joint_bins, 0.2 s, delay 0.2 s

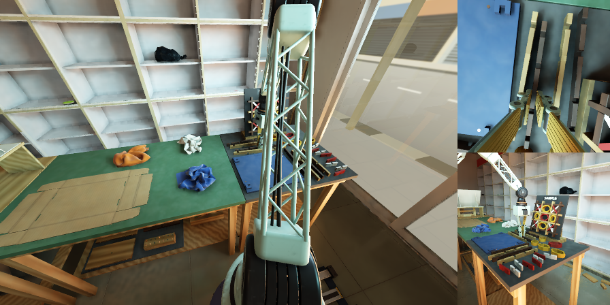R joints 57 40 99 0 41 -112, 461 -664 38, -1 0 -100, 82 -57 -1, 12. Torso joints 28. Base. Camera 37 145 651, 52 -59 -61, -75 -66 0

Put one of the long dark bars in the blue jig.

128 128 128 128 129 128 0 128 128 128 128
